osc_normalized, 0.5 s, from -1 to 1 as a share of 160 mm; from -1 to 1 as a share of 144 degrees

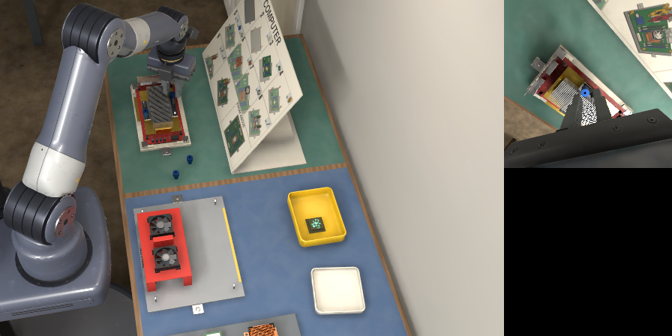R 381 415 891, 0 -1 -100, 86 -50 0, 22. Base. Camera 236 -845 2269, 17 57 -80, 98 -21 6

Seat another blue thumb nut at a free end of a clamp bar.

[-0.067, -0.662, 0.028, 0.001, 0.000, 0.100, 0.60, 0.000, 0.000, 0.000]
